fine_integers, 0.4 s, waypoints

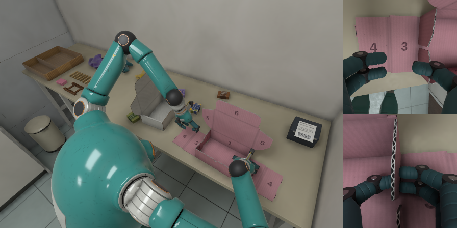R 529 -278 14, 65 17 -74, 22 -97 -2, 0, tips 0 -11 129, 12 6 131, -12 5 130. L 420 0 109, 24 -13 -96, 17 -97 17, 34, tips 0 25 128, 12 -25 130, -12 -26 130. Base. Camera 19 -471 855, 38 59 -71, 78 -61 -10
52852,-27833,1384,-28256,-3100,-10781,0,0,-1102,12896,1152,578,13053,-1151,478,12951,41991,-45,10885,29545,2916,3456,3361,0,2522,12838,1151,-2531,12963,-1152,-2568,12969,0,0,0

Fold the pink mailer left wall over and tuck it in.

52819,-27815,697,-28140,-3067,-10996,0,0,-678,12740,1152,-20,12656,-1152,174,12845,41452,6251,5248,29178,3381,547,3667,0,2765,12931,1151,-2546,13005,-1152,-2661,13063,0,9,3
